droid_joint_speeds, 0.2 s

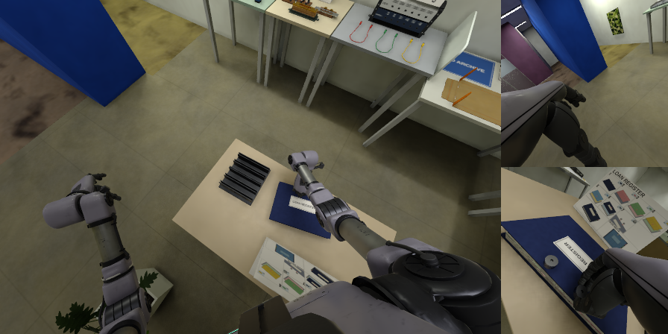R joints 16 12 49 24 -101 -162, 318 -366 829, 0 0 -100, -89 46 0, 20, tips 15 27 125, 22 63 126, 5 61 126, -11 40 66, -27 38 59. L joints 14 23 96 10 -68 27, 575 432 1112, 14 -6 -99, -92 -39 -11, 96, tips 15 12 123, 26 -105 124, 5 -106 125, -16 -106 122, -40 -102 103. Torso joints 679. Base. Camera 212 -21 1766, 34 -14 -93, -37 -93 0

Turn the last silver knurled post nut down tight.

[0.00, 0.04, 0.01, 0.13, 0.00, 0.14, 0.95, 0.004, 0.061, -0.014, 0.004, 0.000, -0.008, 0.000, -0.004, -0.013, 0.000, 0.000, 0.000, 0.000, -0.001, -0.005, 0.00, 0.00, 0.00, 0.00, 0.00, 0.00, 0.00, 0.000, 0.000, 0.000, 0.000, 0.000, 0.000, 0.000, 0.000, 0.000, 0.000, 0.000, 0.000, 0.000, 0.000, 0.000, -0.001, 0.000, 0.000, 0.00]
